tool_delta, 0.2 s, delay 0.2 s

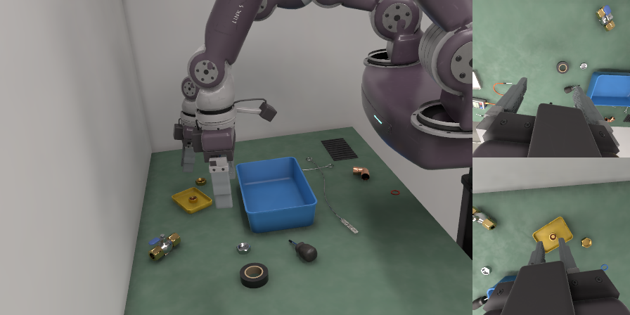R -193 554 1137, -25 97 -6, -22 1 98, 30. L -60 405 730, 0 100 0, 5 0 100, 94. Base. Camera 1476, -4 43 90, 99 10 0

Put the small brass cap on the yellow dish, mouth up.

done
